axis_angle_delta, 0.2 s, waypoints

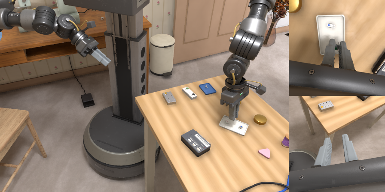R 292 125 175, -4 80 -60, 90 29 33, 23. L 278 653 61, 8 18 -98, 92 -40 0, 10. Camera 1016 612 714, -70 -31 -64, -40 92 0

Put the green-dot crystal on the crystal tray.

right position: 0.0 0.0 0.0
left position: -0.1 1.2 0.0; rotation: 0.33 -0.18 0.93 1.7; gripper: 0.0
